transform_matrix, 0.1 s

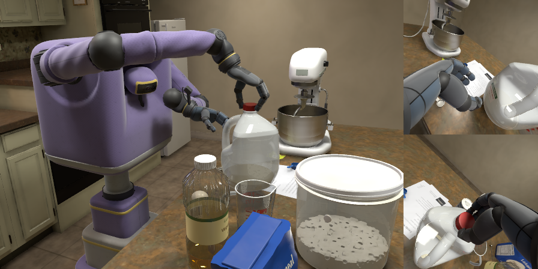R 599 -97 1214, 0 1 -100, 100 4 0, 34, tips 21 15 106, 26 64 107, 7 64 106. L 457 15 1097, 70 -51 -50, -50 -85 16, 39, tips 16 -13 105, 26 -68 106, 7 -68 106. Camera 890 -1024 1451, -41 85 -32, 91 42 -3
right matrix: -0.040 0.999 0.001 0.599 0.999 0.040 0.011 -0.097 0.010 0.001 -1.000 1.214; gripper: 0.034; thumb: 0.021 0.015 0.106; index: 0.026 0.064 0.107; middle: 0.007 0.064 0.106
left matrix: 0.505 -0.502 0.702 0.457 -0.135 -0.850 -0.510 0.015 0.852 0.163 -0.497 1.097; gripper: 0.039; thumb: 0.016 -0.013 0.105; index: 0.026 -0.068 0.106; middle: 0.007 -0.068 0.106

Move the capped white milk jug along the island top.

right matrix: -0.040 0.999 -0.001 0.594 0.999 0.040 0.012 -0.097 0.012 0.000 -1.000 1.223; gripper: 0.019; thumb: 0.025 0.043 0.097; index: 0.025 0.045 0.099; middle: 0.006 0.054 0.104
left matrix: 0.500 -0.520 0.692 0.453 -0.146 -0.839 -0.525 0.034 0.854 0.162 -0.495 1.101; gripper: 0.040; thumb: 0.016 -0.012 0.105; middle: 0.007 -0.067 0.106
